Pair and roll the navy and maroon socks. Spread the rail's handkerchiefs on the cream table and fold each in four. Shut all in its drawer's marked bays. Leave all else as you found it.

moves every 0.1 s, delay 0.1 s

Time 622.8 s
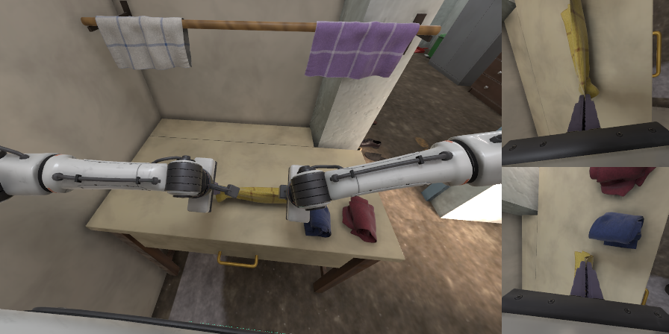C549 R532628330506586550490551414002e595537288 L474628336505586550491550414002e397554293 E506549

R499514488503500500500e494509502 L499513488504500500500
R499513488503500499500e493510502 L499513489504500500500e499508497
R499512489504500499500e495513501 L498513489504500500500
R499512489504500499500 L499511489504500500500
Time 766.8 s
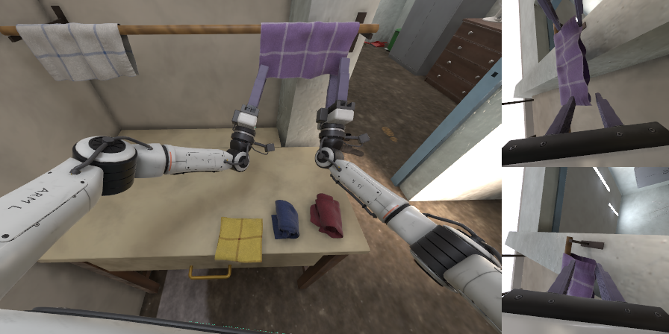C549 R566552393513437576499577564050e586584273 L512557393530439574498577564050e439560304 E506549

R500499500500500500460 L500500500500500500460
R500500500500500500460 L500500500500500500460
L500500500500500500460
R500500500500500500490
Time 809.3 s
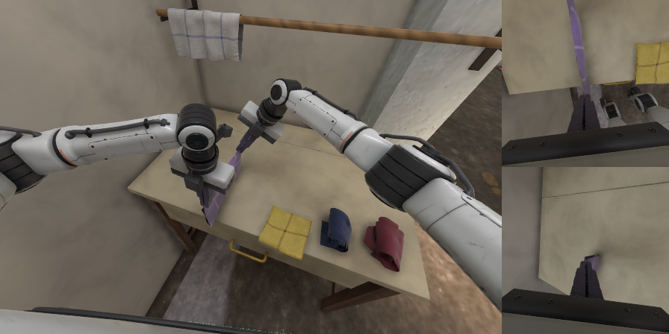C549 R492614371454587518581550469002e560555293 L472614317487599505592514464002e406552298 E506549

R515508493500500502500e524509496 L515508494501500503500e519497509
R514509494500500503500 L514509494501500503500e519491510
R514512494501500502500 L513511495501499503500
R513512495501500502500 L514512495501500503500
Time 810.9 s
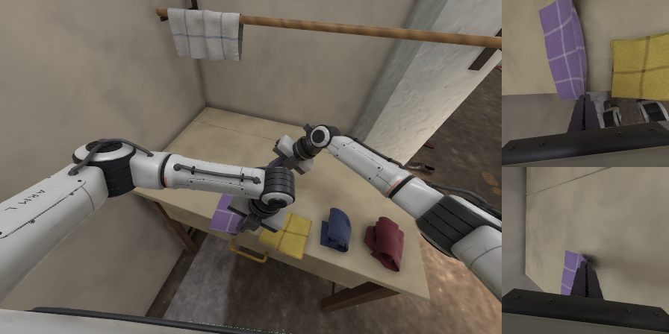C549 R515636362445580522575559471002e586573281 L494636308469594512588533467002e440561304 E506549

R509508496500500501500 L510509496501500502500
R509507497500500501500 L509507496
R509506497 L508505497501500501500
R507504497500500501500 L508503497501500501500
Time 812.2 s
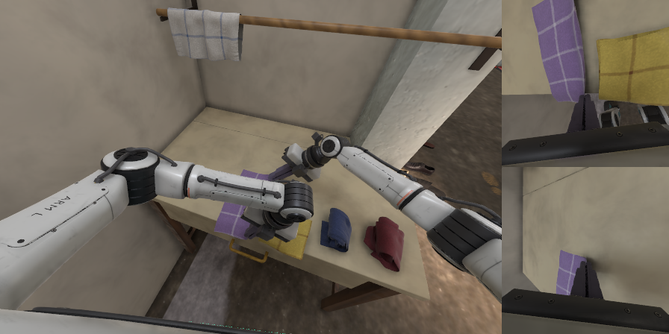C549 R521640359443579523574562472002e591576276 L500640305465593514587537467002e449564302 E506549

R499500498 L500500498500500501500e502497501
Le502500500
L500500500
hold
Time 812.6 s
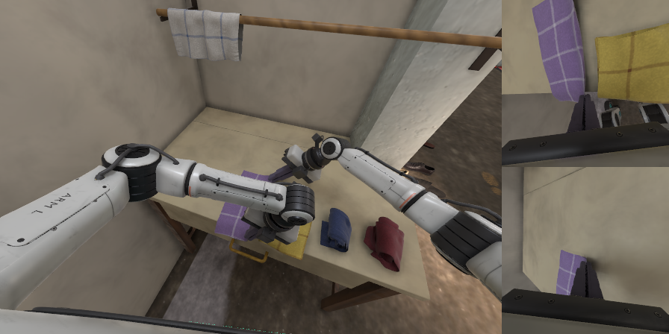C549 R520640358443579523574562472002e592577276 L500640304465593514586538467002e450563303 E506549

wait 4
R501500500500500500506 L500500500500500500506
R501499500500500500515 L500499500500500500515
R501498500 L501498499
R502498500499500500509 L501498499499500499522
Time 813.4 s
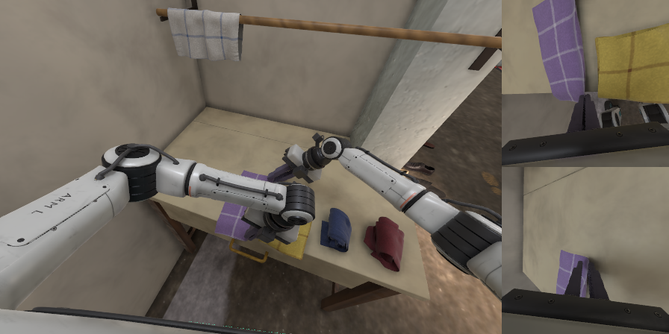C549 R521639358443579523574562472017e592577276 L500640304465593514586538467002e450563303 E506549

R502498499
R501498500 L501499500
hold
hold
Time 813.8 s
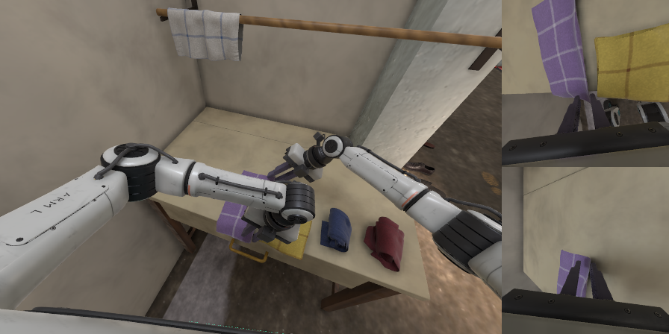C549 R521639358443579522574561471024e593576276 L500639304466593513587537466024e450563303 E506549

hold
hold
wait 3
R501496499 L502496499e504494502
R503493498500500500504 L504492499500500500503e506489503
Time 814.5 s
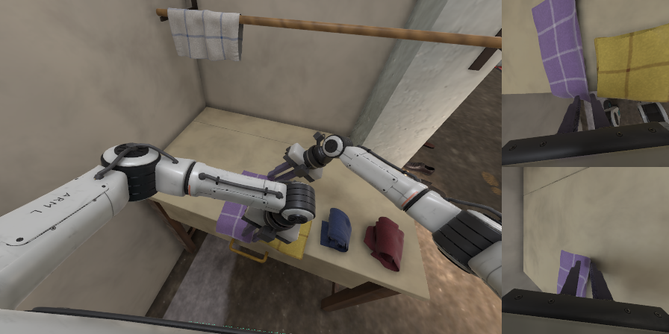C549 R521639358443579522574561471024e592576276 L500639304466593513587537466024e450563303 E506549

R504490498 L504489499e506486504
R504490498500500500506 L503489499500500501505e507488503
R504490498 L503489499e505488503
R503489498500500500509 L503489499500501500503e503488503
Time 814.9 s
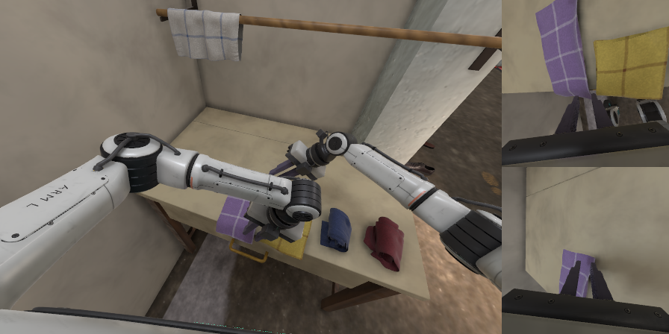C549 R523635357443579522574561471024e595575275 L502635303465593513586538466029e453557304 E506549

R502489498498504501500 L501490500500506498500e498490503
R502489497496509501512 L499490502500511497503e490490504
R500489495495511500500 L496491504500514496500
R498489493495512500503 L494491505499515496503
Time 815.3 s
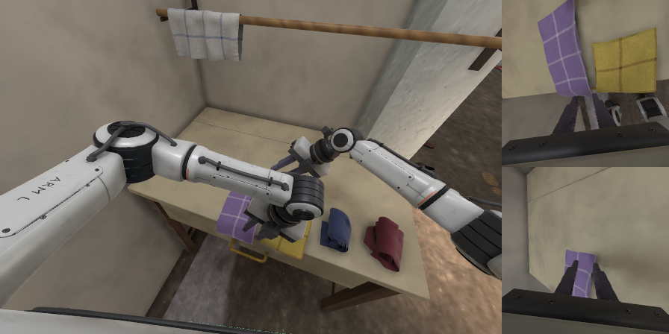C549 R524631356443579523572561467036e598573274 L503631303467593516585536461035e451553306 E506549

R497488490494513501500e510494497 L491491506499516496500
R495488487494513501503 L489490508500517496504
R494489484494513501500 L486491508499518495500
R493490482494514501504 L484492509499518495503
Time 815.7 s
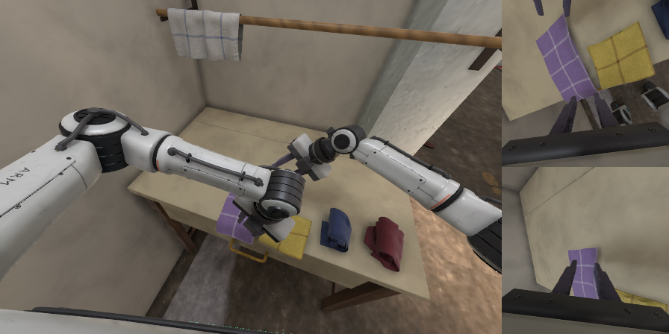C549 R523625352448581528562558447042e602571273 L499626306479595523573530439042e441548308 E506549

R492491481493514500500 L483493509499518495500
R491492480493514500503 L482494510499518495504
R491494481493514501500 L482495510499518495500
R491497480493514502500 L482497509500518496500
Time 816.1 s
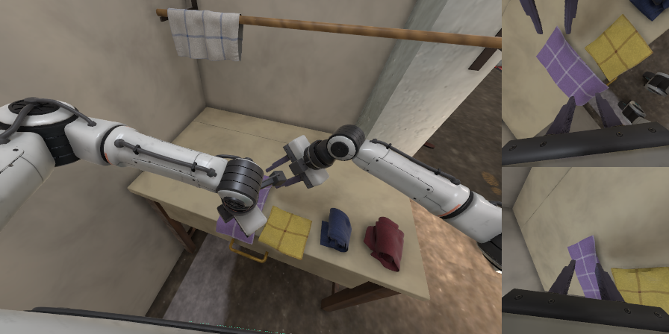C549 R519621343454583531548552430049e604571271 L491623310494597525555524420049e422544306 E506549

R489498481495513503500 L482498509502518496500
R488499482496512505500 L482499508503517496500e463492484
R487500482498511507500 L483500508503517496500
R486501483499511508500 L483500508504517496500
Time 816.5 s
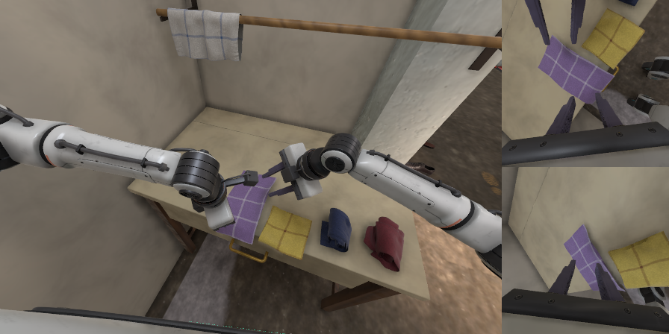C549 R515619335456584533530548418049e604574269 L483622314508596527533523408049e405540300 E506549

R484501483499511509500 L482500508505516495500
R483501483499510508500 L481500507505516496500
R483502484499509508500 L481501507504515496500
R483503484499509508500 L482501507504514496500
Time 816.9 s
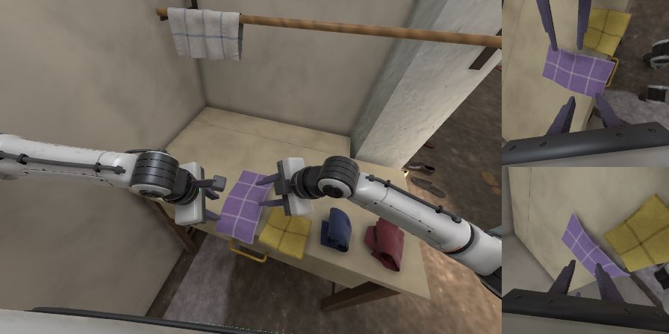C549 R508619327452578540510550414049e604580264 L476621318521593529511528404049e389539289 E506549

R484503484499509507500 L482501506504514497500
R484504485499508506500 L483501506504513497500
R485504486500507506500 L484502506503512497500
R486504487500507506500 L485502505503511497500
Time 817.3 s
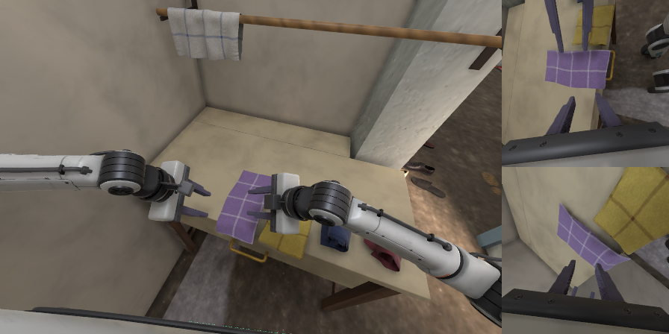C549 R501621321450574545493549413049e601587259 L468622321533590529492533406049e378538277 E506549

R487504488499506505500 L486502504502510498500
R489505490499505504500 L488502503502508498500
R493503494 L493501502501505499500
hold
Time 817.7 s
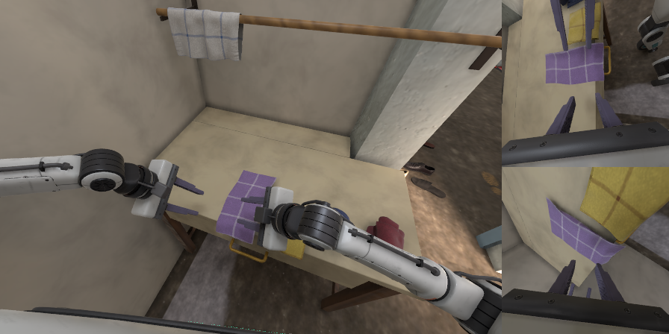C549 R495623315449570550481547414049e597594253 L462623322541587527480537409049e373537270 E506549

R500500500500500500500
hold
B499500499
B493500489
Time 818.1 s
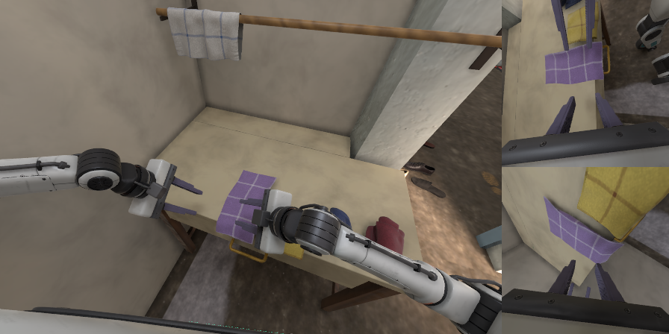C549 R494623315448570550480547414049e596594253 L461623323541587526478537410049e373537269 E506549

B483500472
R501500499 L501499499 B473501458
L501499499501500500500 B471501454
B476501463
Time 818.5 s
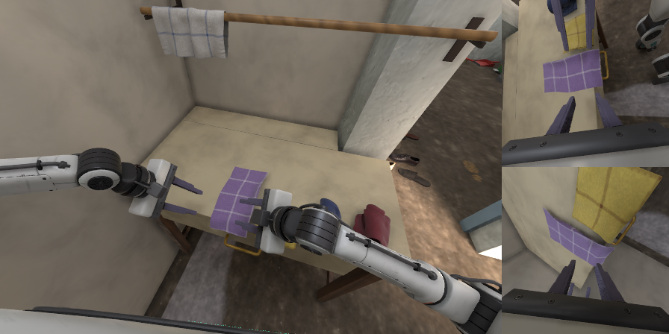C549 R494623315448570550480547414049e596594253 L461623322541588526478537410049e373537269 E506549

R500500501 B488501481
R499500501 L499501501
hold
hold
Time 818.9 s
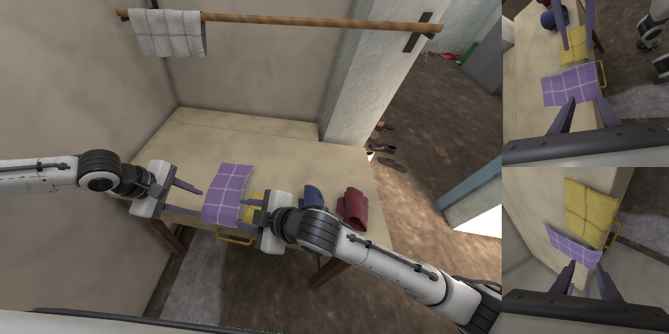C549 R494623315448569550480547414049e596594253 L461623323541587527478538410049e373538270 E506549

hold
R500500500
hold
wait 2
R498503498503500499500 L499503497504500499500
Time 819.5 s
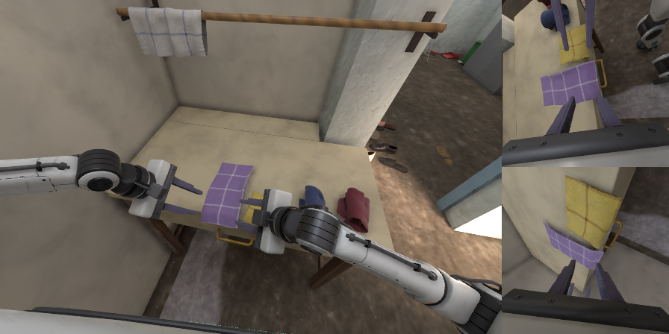C549 R494623315448570550480547414049e596594253 L461623323541587526478538410049e373537269 E506549

R496505495507500498500 L499507494508500498500
R494505492510500498500 L498508491511500498500
R494506492511500498503 L498509491512500497500
R494507492512500498500 L499510490514500497500
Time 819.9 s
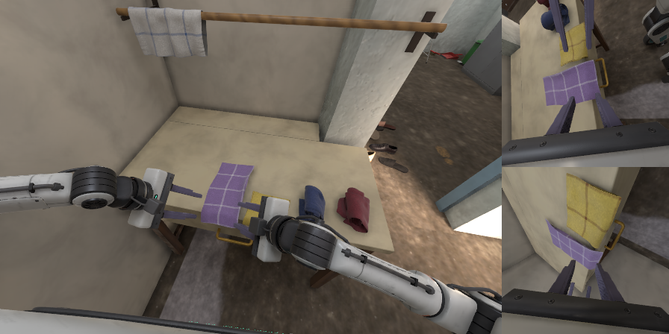C549 R493625313450566556481555419049e595597249 L461625320543583535479547414049e371540264 E506549

R494508492513500497500 L499510490515500497500
R494508493513500497500 L499509491515500496500
R495508494512500497500 L499509493515500496500
R496505495509500498500e498504490 L500506495511500498500e498512488
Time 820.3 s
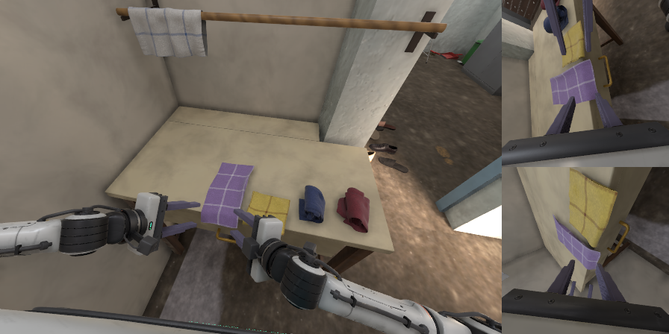C549 R490628310452556568484570431052e593602241 L460630316547571552483565426049e368545256 E506549

R498502497e503497505 L500501498505500499500
Re505493515
R501502501502500499500e504495511 L500502501503500500503
R499505499507500498500e499501498 L499506498508500498500
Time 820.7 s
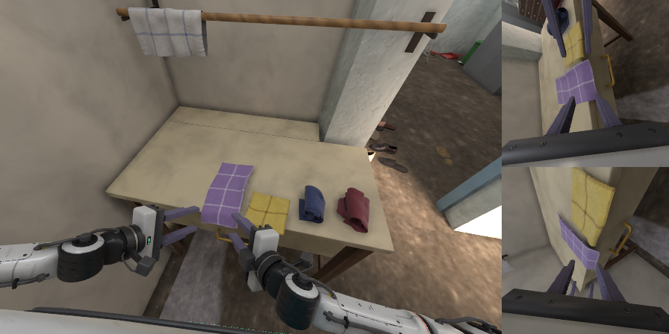C549 R489629308453551572485576437052e593601241 L460631314549565559484573433049e367548253 E506549

R497507496511500498500 L499509496513500497500e501517491
R496508496514500497500 L500510495517500496500e503524489
R497509498516500497500 L500510497519500496500
R497510500516500497500 L502510499519500496500
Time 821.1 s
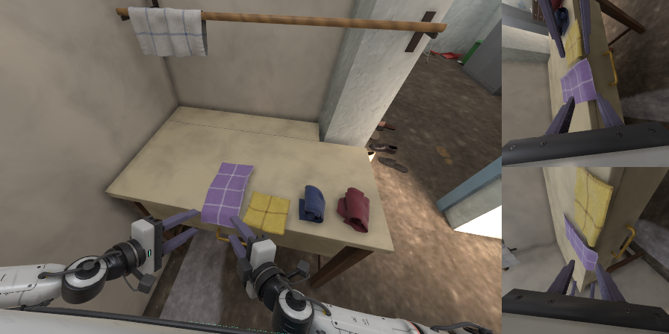C549 R488632307455541579488585449052e592603237 L460635313551551569487584447052e368555250 E506549

R498510501516500496500 L503510501518500496500
R499509502516500496500e493504499 L502510501518500496500
R499509501515500496500e493501509 L501510500517501496500
R499508502515500497500e492500513 L501509500516501496500
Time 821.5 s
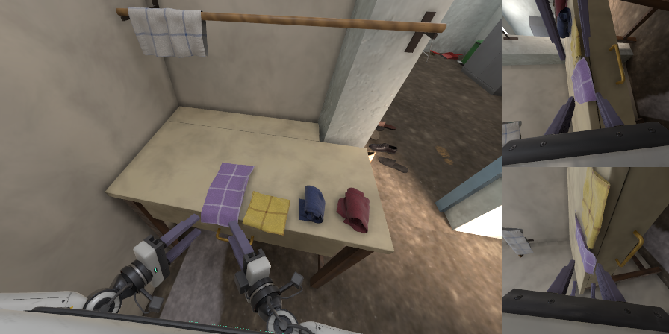C549 R487637307457523587493596471052e588606233 L460639314553527581493596473052e373568249 E506549

R500508502514500497500e490501509 L501508501516500497500
R500508501513500497500e489503505 L502508501514500497500
R500507500512500497500 L501507500513500497500
R500506501510500498500 L500506501511500498500
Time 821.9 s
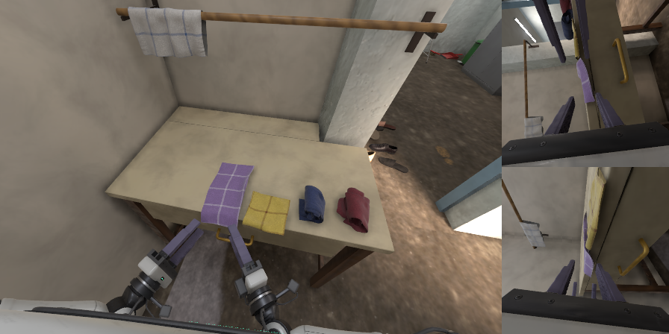C549 R487640308458506590498600493052e584606237 L461643314555504584499600496052e380580250 E506549

R500505501508500498500 L500506501509499498500
R499503500505500499500 L501504500505499499500
L500501500502500500500
hold
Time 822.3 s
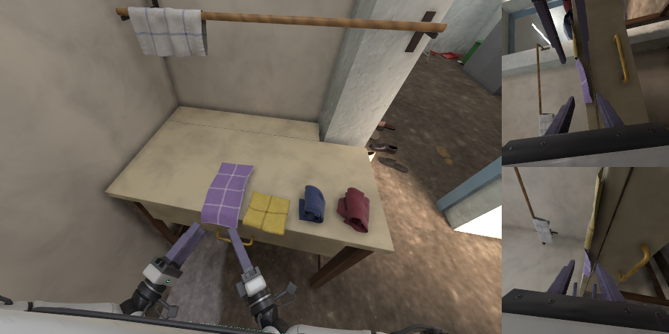C549 R487642308458496590501600505052e579607237 L461645314554490583502599510052e387587250 E506549

hold
R501501504500500499500 L502500505
R502501509 L503500510501500500500
R502500513 L504499513
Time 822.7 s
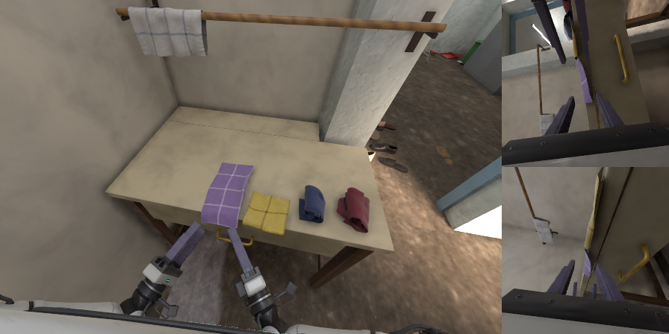C549 R487643309458496590501600505052e579607238 L461645315554490583502599510052e387587250 E506549

R501500513 L504499513501499499500
R501500512 L503500513
R501500510501500499500 L503500511501500500500
R501500506 L502499506
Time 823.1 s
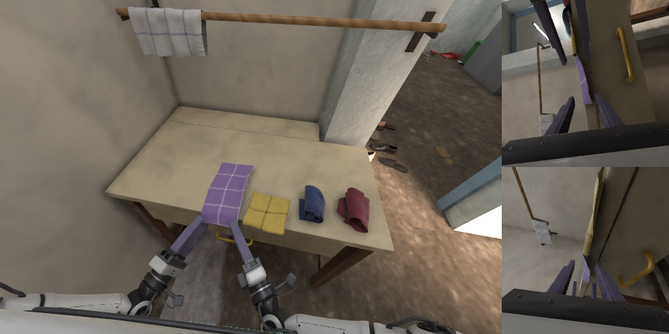C549 R487643314458496590502600506052e579607240 L463645320554488584503599512052e389589252 E506549

hold
L500500500
hold
L500500500
R500499500 L499498500
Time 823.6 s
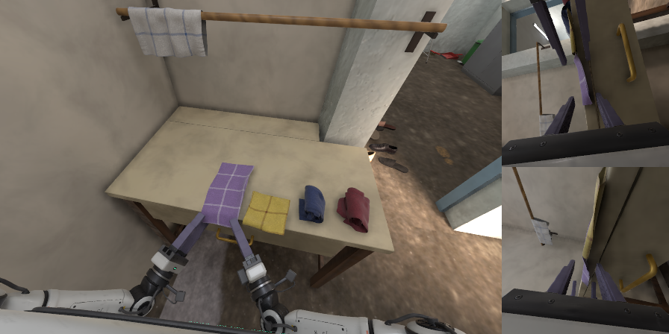C549 R488643316458495590502600506052e579606241 L463645322554488583503599513052e390589253 E506549

R500497500500500501500 L499495500501500500500
R500495500 L499493500
R500495500 L500493499500500500500
R500495500 L500493498499500500500
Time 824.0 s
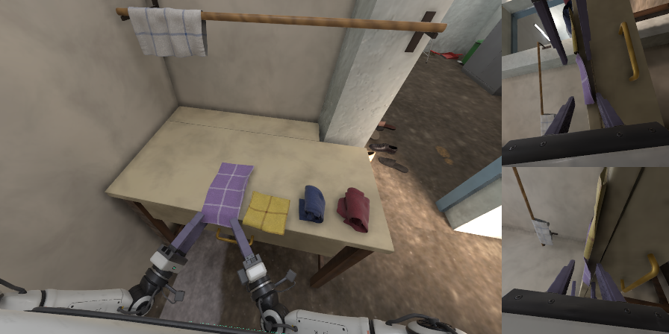C549 R488641316458495590501600506052e579606241 L463643322554487583503599514052e389588253 E506549

R500495499499499500500 L499493498498500500500
R500496499 L499494498498500500500
R500498499499500501500 L500496499498500501500
L500498499
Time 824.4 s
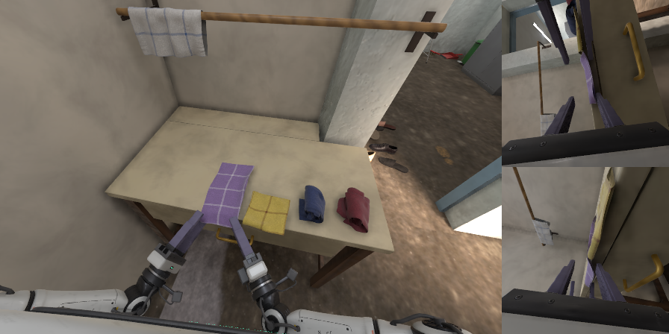C549 R488639315457496590501600505052e581606241 L463640321554489584503599511052e386585252 E506549

hold
hold
hold
R499500500498500500482 L500500500497500500482
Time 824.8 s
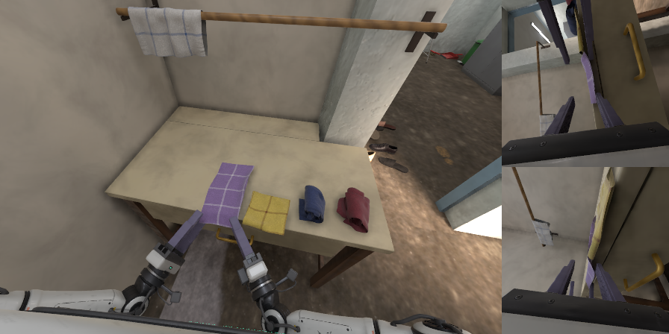C549 R488639315457496590501600505052e581606241 L463640321554490584502599510052e385584252 E506549

R499500500495500500468 L501500501494501501467
R500501500493501501500 L500501501492501502500
R500502501492501502467 L500502501490500502460
R501502501492500502500 L500502501489500502500
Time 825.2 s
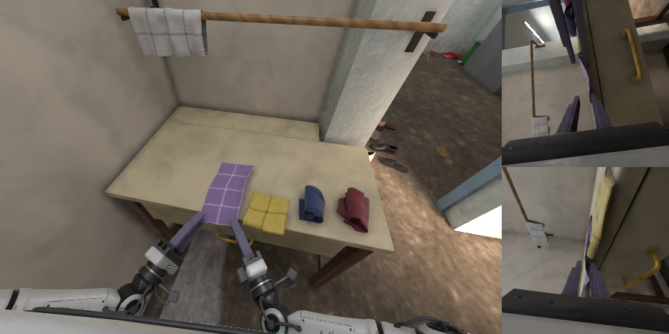C549 R487640315458503591499600497010e582606240 L463640321555500584500600500016e382581252 E506549

R500503500492499502495 L500502500490500502492
R500503500492500501500 L500502500491500502500
R500502500494500501500 L500502500493500502500
R500501500497500501500 L500501500496500501500
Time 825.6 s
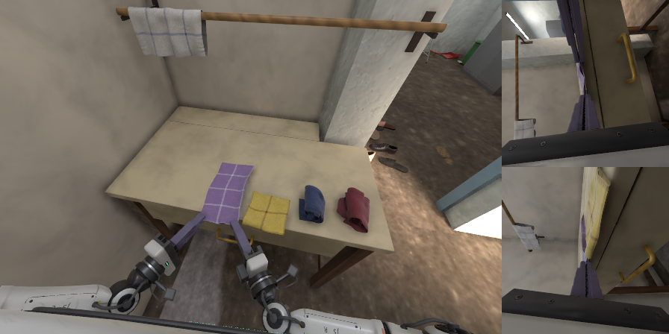C549 R488641316458512590497599485002e584605239 L463641321554514583497599485002e378576252 E506549

hold
hold
R500498499495500501500 L499498500495500501500
R500496498489500503500 L498496499490500503500
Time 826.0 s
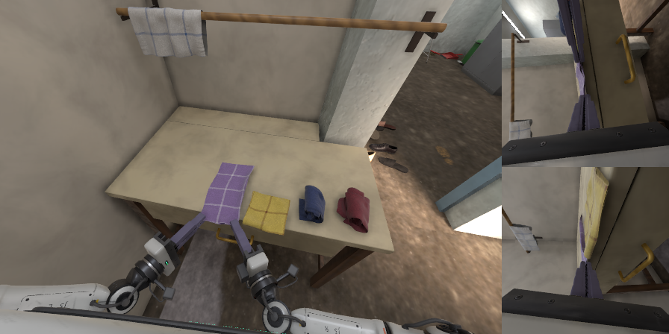C549 R488641316458514589496598482002e585605239 L463641321554517582496598482002e378575252 E506549

R501494497485500503500 L498494498486500504500
R500492496484500503500e510494506 L498493497484500504500
R500490496485500504500e509493509 L498491496485500503500
R499490494486500503500 L498489495486500503500
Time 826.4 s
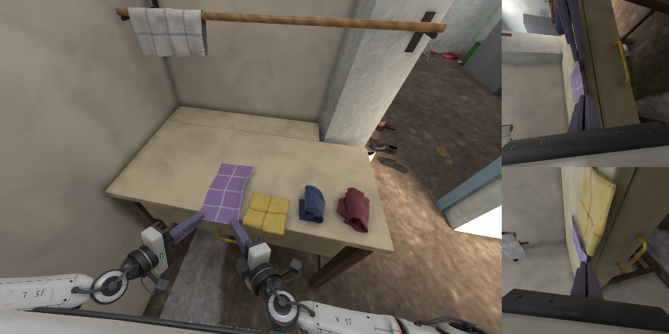C549 R488638314456530585492593464002e589604240 L462639320553535578491593464002e372566251 E506549

R499490494487500503500 L498489495487500503500
R500490495488500503500 L498490495488500503500
R499491495490500502500 L498491495490499502500
R499493495492500501500 L499493495492499502500
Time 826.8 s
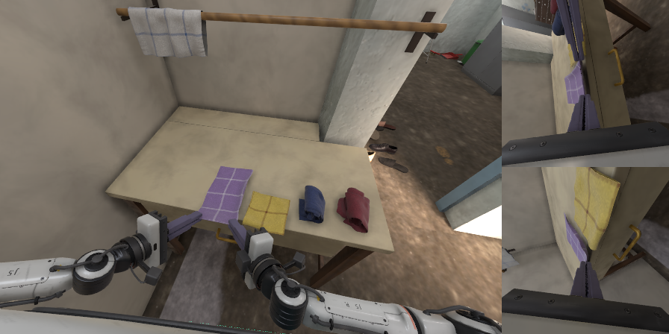C549 R487633312454545577487582444002e591601244 L462633318551553568487583445002e369556251 E506549

R499496497495500501500 L500496496495500501500
L500499499
R500499500
hold
hold
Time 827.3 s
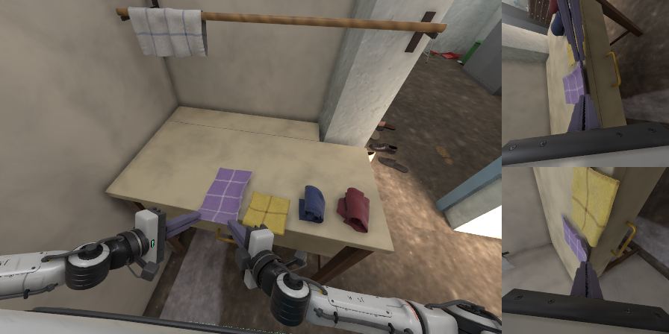C549 R487632310453549574487579440002e592600246 L462632317550558565486579440002e368553251 E506549

R500496498496501501500 L498497498496500501500
R499492495492501502500 L498493495492500502500
R498489493490500502500 L498490493489500503500
R498488492489500502500 L497488493488499503500
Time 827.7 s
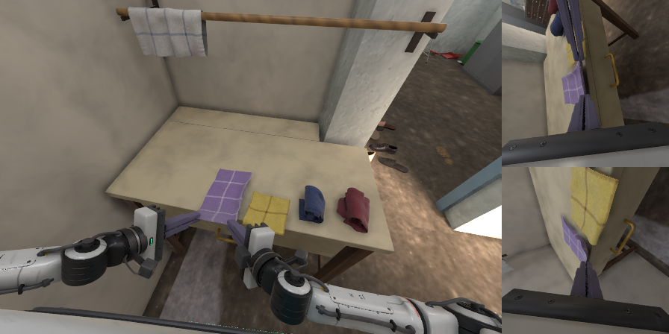C549 R487630310453552571485575435002e592600247 L461630315549562561485575436002e367550251 E506549

R499487493487500503500 L497487492486499503500
R499486493485500503500 L498486492485500503500
R499485494484500503500 L498485493484500503500
R499484495484500503500 L498485495484500504500
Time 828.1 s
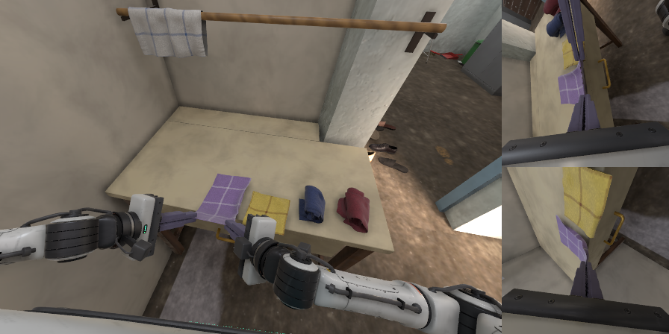C549 R486624306451563560482560422002e591597253 L460624312546575548482560422002e366544252 E506549

R500484496485500504500 L499485495484500504500
R500485497485501504500 L499485496484500504500
R500486497486500503500 L499486496485500503500
R500487497487500502500 L499487497486500503500
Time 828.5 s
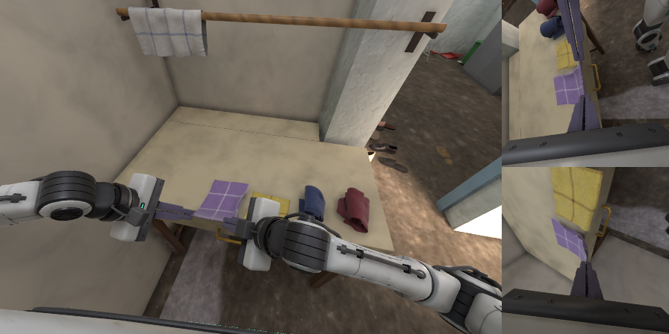C549 R485617304447572544478539411002e590593259 L460617310541587528479539410002e367542256 E506549

R500489498489500502500 L500489498489500503500e506495517
R500491499491500502500 L500491499491500502500e504494513
R500494499495500501500 L500494499495499501500e503498507
R500498499498500500500e501496504
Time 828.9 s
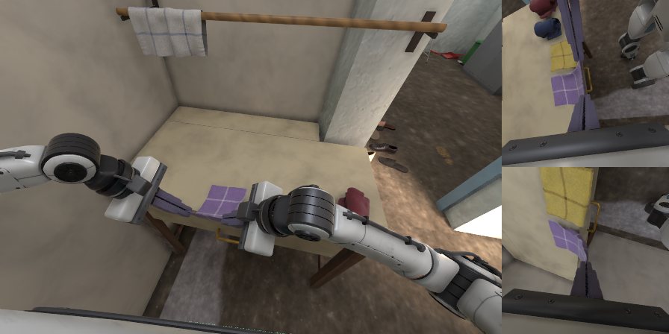C549 R485612303444577531478523405002e589590264 L460612309538592513478522405002e370540263 E506549

L500500500500500500500
R500500500
hold
R500500501 L500500501499500500500
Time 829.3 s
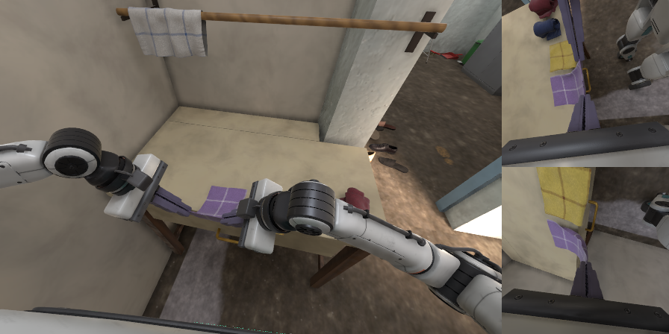C549 R485611303444577530478521405002e590589265 L460612309538592511478521405002e370540263 E506549

R500501504497500501500 L500501503497500501500
R501501507494500502500 L501501506494500502500
R502502509492500502500 L501501509492500502500
R502503511490500502500 L501502509491500502500
